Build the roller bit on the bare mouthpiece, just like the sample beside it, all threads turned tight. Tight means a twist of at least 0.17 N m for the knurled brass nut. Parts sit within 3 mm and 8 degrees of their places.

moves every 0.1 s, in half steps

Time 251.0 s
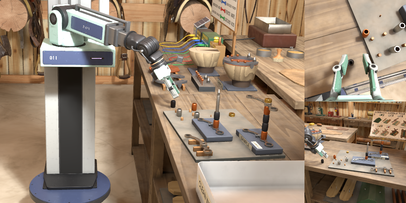C518 R532661763554584492486499401038e483610785

R486504533
hold
hold
hold
R500532500
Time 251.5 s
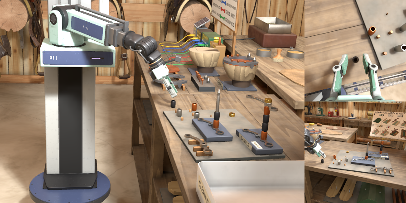C518 R530661767554584495491500400038e481611787

R500560500
R500570500
R500556500
hold
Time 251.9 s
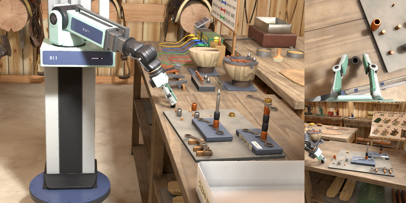C518 R530671767554584495491500400038e481619787

R499514502
R500504500
R500502500500500500462
hold
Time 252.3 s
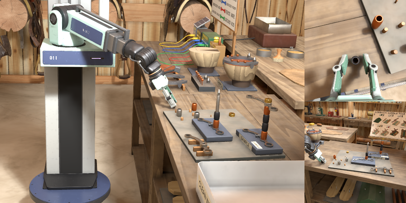C518 R530673767554584495491500400038e481620787

hold
hold
hold
hold
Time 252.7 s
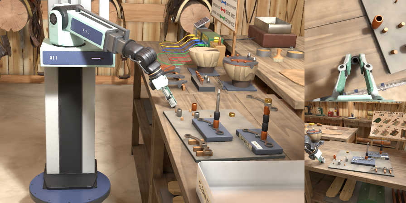C518 R530673767554584495491500400020e481620787

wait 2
R505462485500506500500
R514426467500512500500
R531402430500520500500
R543404399500528500500
